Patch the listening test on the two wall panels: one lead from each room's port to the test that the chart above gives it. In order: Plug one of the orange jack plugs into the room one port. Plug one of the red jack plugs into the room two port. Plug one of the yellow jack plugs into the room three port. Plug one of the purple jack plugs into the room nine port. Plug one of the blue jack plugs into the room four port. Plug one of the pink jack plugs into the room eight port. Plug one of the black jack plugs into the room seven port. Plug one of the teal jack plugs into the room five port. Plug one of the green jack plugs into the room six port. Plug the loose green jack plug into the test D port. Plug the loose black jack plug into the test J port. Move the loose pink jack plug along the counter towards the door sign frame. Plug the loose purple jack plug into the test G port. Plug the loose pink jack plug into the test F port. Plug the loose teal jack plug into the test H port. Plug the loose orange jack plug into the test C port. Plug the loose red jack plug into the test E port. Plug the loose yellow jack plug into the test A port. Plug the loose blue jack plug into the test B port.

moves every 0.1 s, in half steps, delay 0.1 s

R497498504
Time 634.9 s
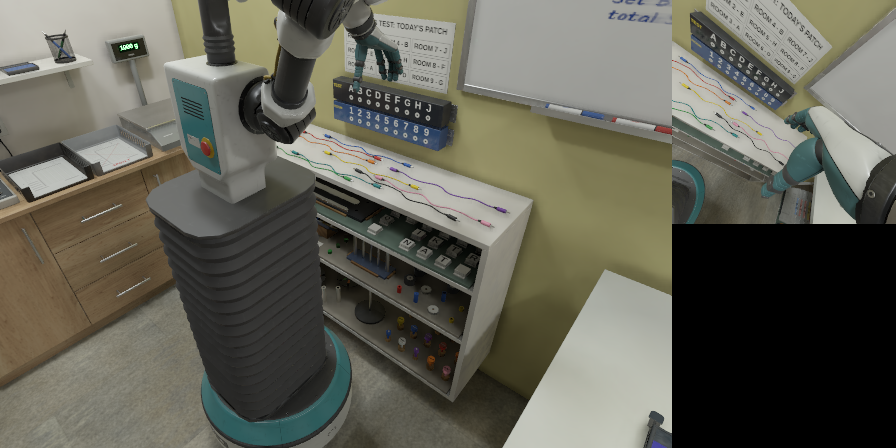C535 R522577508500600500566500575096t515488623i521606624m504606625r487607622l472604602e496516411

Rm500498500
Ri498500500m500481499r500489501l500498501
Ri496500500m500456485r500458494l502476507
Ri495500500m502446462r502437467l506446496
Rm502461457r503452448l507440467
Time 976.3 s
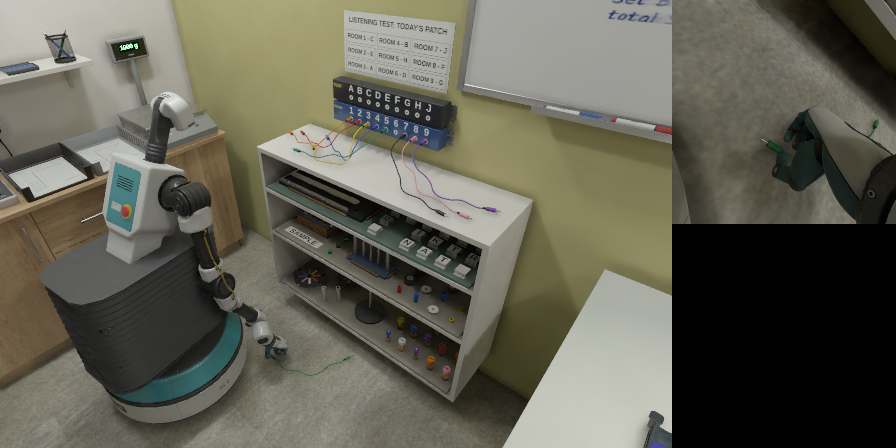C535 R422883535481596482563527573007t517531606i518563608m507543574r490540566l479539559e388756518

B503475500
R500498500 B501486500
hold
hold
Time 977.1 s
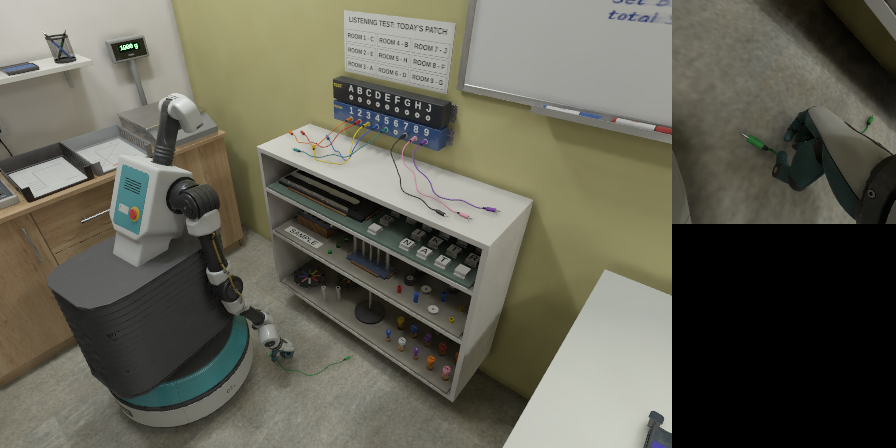C535 R429883531480596482563527573007t517531606i518563608m507543574r490540566l479539559e396756515

hold
R495498495502502498500
R489502488503504496500
R486504488503502494500
R485504494
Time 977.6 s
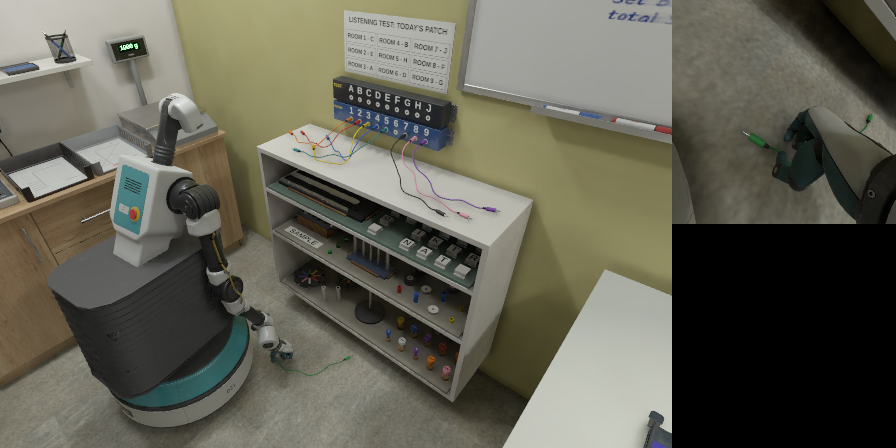C535 R428884530481597483565525572007t517531606i518563608m507543574r490540566l479539559e396756515

R486504500502500498500
R489502507
R491500509
R491500509
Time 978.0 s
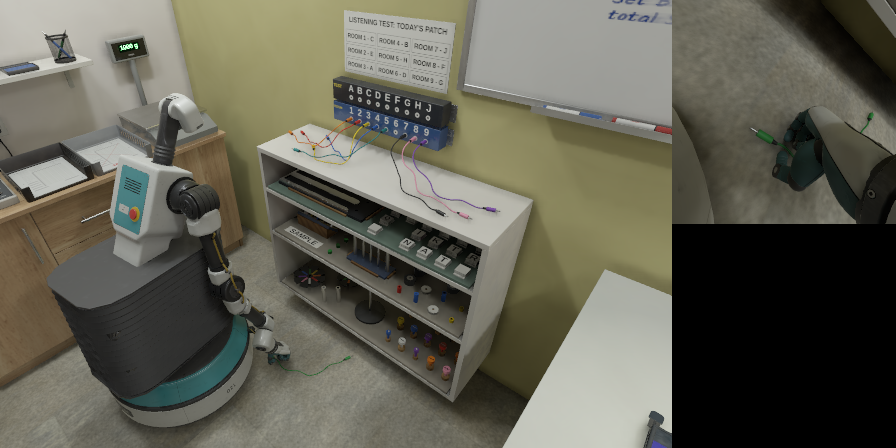C535 R425886530483597484565523572007t517531606i518563608m507543574r490540566l479539559e398756515

R493500509e515500510
R493500507e519498509
Re512498504
hold
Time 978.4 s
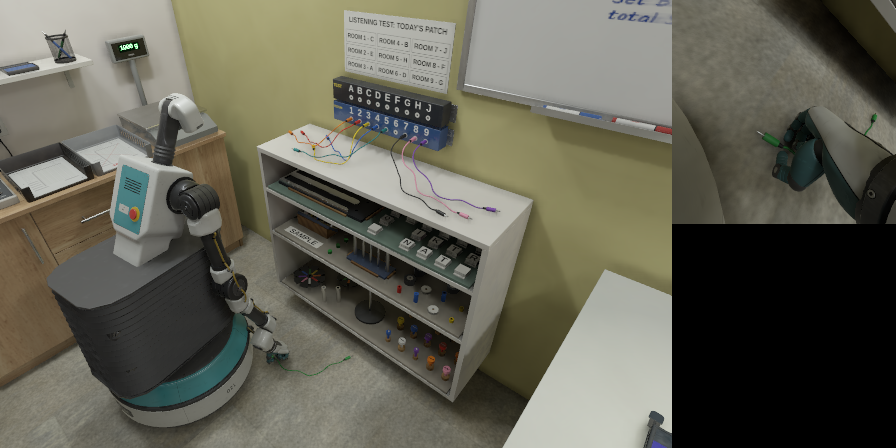C535 R424887532483597485565523572007t517531606i518563607m507543574r490540566l479539559e400756517

R498496500500500500500
Ri500500501
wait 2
R498498500498500502500
hold
